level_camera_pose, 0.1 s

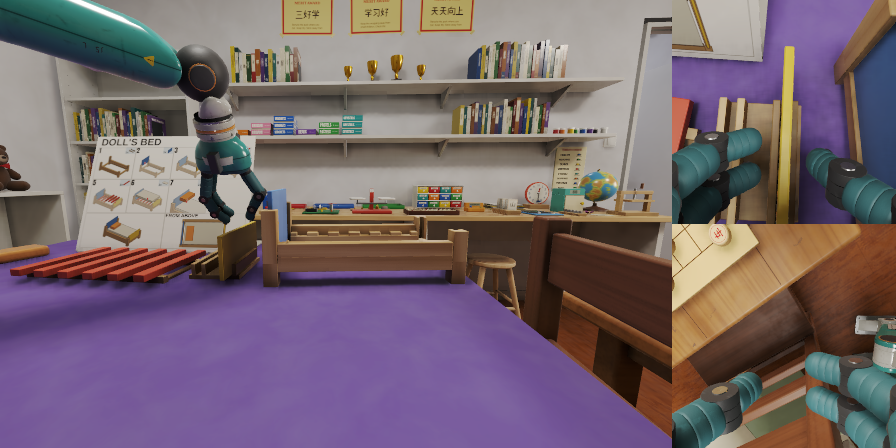R 401 -22 -24, 5 100 7, -56 9 -82, 25, tips 0 -22 145, 12 21 146, -12 21 147. L -186 58 527, 1 89 46, 100 0 -3, 26, tips 0 22 145, 12 -21 147, -12 -21 147. Base. Head 34 9. Camera 949, 0 15 99, 100 0 0
R600495244505600507444509418025t500500500i500500500m500500500 L453514382501589546600500497026t500500500i500500500m500500500 B500500500 E500500

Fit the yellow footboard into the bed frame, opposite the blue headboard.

L453515382501589546600500497027m500499500
